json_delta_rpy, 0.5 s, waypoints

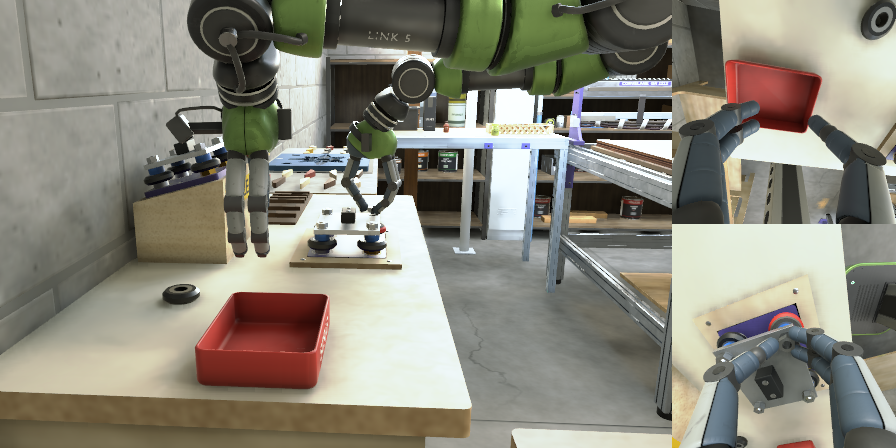R 582 -90 71, 0 0 -100, -100 -7 0, 11, tips 0 -14 145, 12 14 146, -12 15 146. L 559 368 131, 0 0 -100, 37 -93 0, 54, tips 0 36 145, 12 -35 146, -12 -35 146. Base. Camera 247 897 291, 37 -90 -24, -93 -38 0

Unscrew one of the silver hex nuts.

{"right": {"position": {"x": -1.2, "y": -2.9, "z": 4.4}, "rotation": {"roll": 0.2, "pitch": -0.2, "yaw": -55.3}, "grip": 0.17, "thumb": {"thumb_x": 0.0, "thumb_y": -4.1, "thumb_z": 0.1}, "index": {"index_x": 0.0, "index_y": 5.1, "index_z": 0.0}, "middle": {"middle_x": 0.0, "middle_y": 5.1, "middle_z": 0.0}}, "left": {"position": {"x": 0.0, "y": -0.2, "z": 0.1}, "grip": 0.43, "thumb": {"thumb_x": 0.0, "thumb_y": 0.3, "thumb_z": 0.0}, "index": {"index_x": 0.0, "index_y": 0.3, "index_z": 0.1}, "middle": {"middle_x": 0.0, "middle_y": 0.3, "middle_z": 0.1}}, "base": {"forward": -0.1, "left": -0.1, "turn_left": 0.0}}
